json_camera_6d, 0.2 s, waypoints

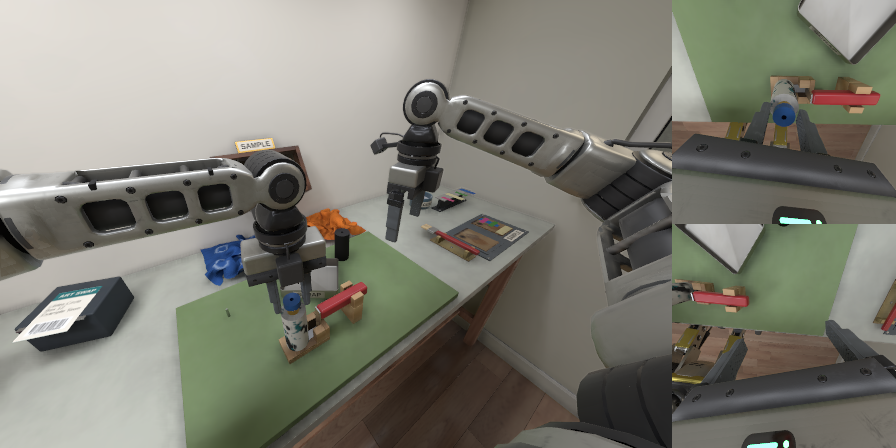R 138 -5 449, 0 86 51, 60 -41 69, 110. L -74 127 374, 0 86 51, 93 -19 32, 37. Base. Camera 1270, 0 -86 -51
{"right": {"position": [0.138, -0.005, 0.449], "rotation": [-0.802, -0.309, 0.511, 0.597, -0.412, 0.689], "gripper": 0.110}, "left": {"position": [-0.074, 0.127, 0.374], "rotation": [-0.376, -0.472, 0.798, 0.927, -0.191, 0.323], "gripper": 0.037}, "base": [0.000, 0.000, 0.000]}

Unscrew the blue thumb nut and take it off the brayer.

{"right": {"position": [0.138, -0.005, 0.449], "rotation": [-0.802, -0.309, 0.511, 0.597, -0.412, 0.689], "gripper": 0.110}, "left": {"position": [-0.074, 0.126, 0.373], "rotation": [0.087, -0.508, 0.857, 0.996, 0.046, -0.073], "gripper": 0.037}, "base": [0.000, 0.000, 0.000]}
